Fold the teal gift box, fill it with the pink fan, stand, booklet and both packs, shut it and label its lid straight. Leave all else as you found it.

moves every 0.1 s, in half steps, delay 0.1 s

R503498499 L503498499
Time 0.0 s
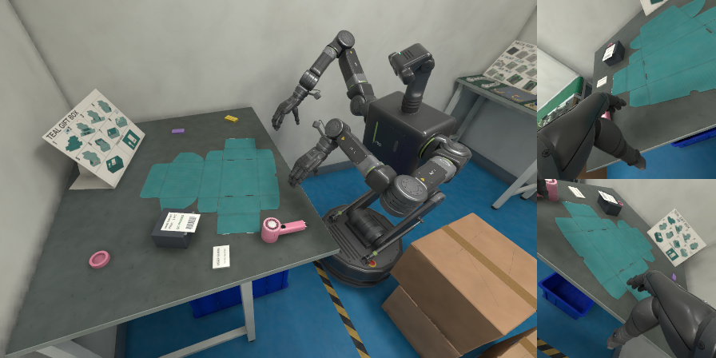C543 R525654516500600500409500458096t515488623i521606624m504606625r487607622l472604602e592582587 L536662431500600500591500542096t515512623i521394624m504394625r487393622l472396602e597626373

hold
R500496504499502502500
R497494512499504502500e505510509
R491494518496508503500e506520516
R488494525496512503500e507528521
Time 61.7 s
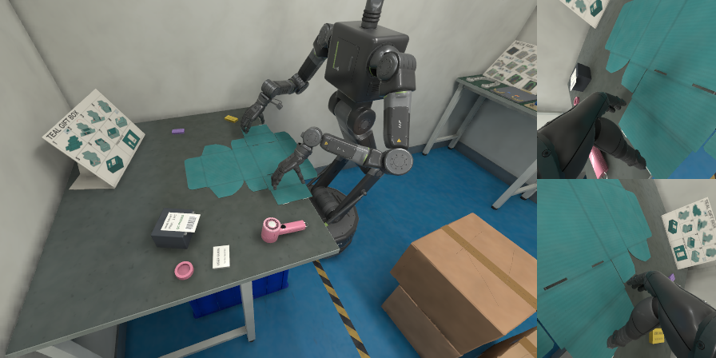C543 R483677549495596528422514439096t515488623i521606624m504606625r487607621l472604602e550645612 L523677438514596474599486504096t515512623i521394624m504393625r488393622l472396602e613635423

Re553538437
Re552534429
Re548528428
Re531516449
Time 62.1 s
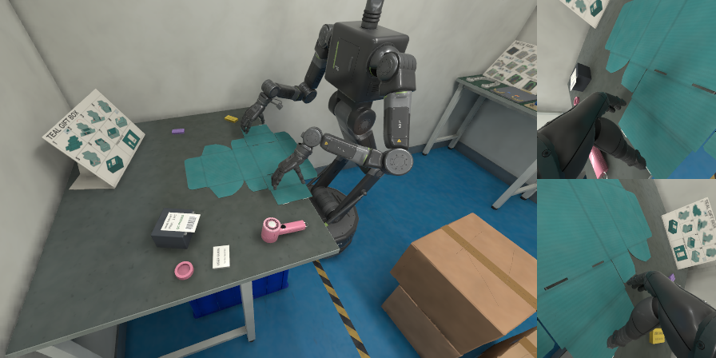C543 R483677549495596528422514439096t515488623i521606624m504606625r487607621l472604602e560651598 L524677438514596474599487504096t515512623i521394624m504393625r488393622l472396602e613635423

hold
hold
hold
R539502479494476495500 L470514470513522506500
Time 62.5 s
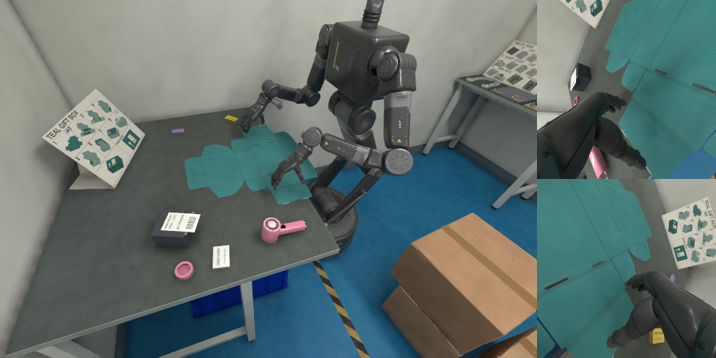C543 R483677549495596529422514439096t515488623i521606624m504606625r487607621l472604602e562652595 L524677438514596474599487504096t515512623i521394624m504393625r488393622l472396602e613635423

R580506458488450492500 L441526438524544514500
R598508449486440489500 L428528419529550518500
R593508449486442489500 L431526422529548518500
R583506456486448489500 L435524427527544517500
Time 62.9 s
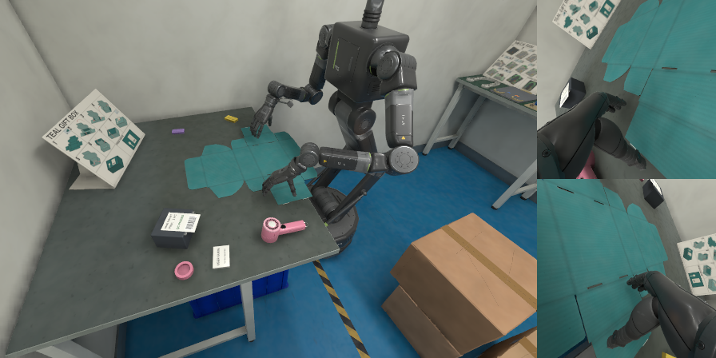C543 R500678540492598518450512414096t515488623i521606624m504606625r487607621l472604602e567651603 L511683426499599490596498471096t515512623i521394624m504393625r487393622l472396602e610627415

R576506461487450489500 L436522429525540517500
R575506463487452489500 L441520438524536516500
R581508457486448489500e506496514 L460510463514524511500
R590510452486442489500e503498508 L484502488505510507500
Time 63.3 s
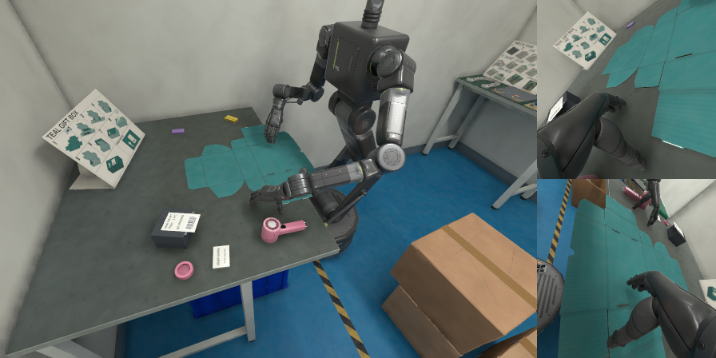C543 R516680531495600507483506402096t515488623i521606624m504606625r487607621l472604602e569650607 L499686414489599507586513450096t519515622i521394624m504393625r487393622l472396602e596625416

R586518455486446489500 L498506499
R569526462489456490500 Lt494495501
R542536478492474494500 Lt493494502
R513540491 Lt492494502
